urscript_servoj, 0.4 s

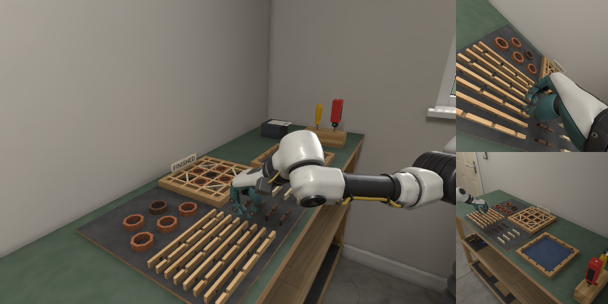R joints 44 -16 57 -48 -75 49, 651 -171 100, 3 -16 -99, 76 -64 12, 10, tips 15 34 125, 24 59 125, 6 59 126, -10 40 66, -21 39 60. Torso joints 396. Base. Camera 705 376 469, -3 -93 -36, -100 4 -2
servoj([0.7700, -0.2795, 0.9885, -0.8432, -1.3087, 0.8473])
rq_move(228)
set_thumb([0.015, 0.034, 0.125])
set_index([0.024, 0.059, 0.125])
set_middle([0.006, 0.059, 0.126])
set_ring([-0.010, 0.040, 0.066])
set_little([-0.021, 0.039, 0.060])
set_torso([0.396])
set_base([0.000, 0.000, 0.0000])

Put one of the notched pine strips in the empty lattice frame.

servoj([0.7746, -0.2736, 0.9796, -0.8354, -1.3045, 0.8492])
set_index([0.024, 0.059, 0.126])
set_ring([-0.010, 0.039, 0.066])
set_base([-0.015, 0.037, 0.0838])
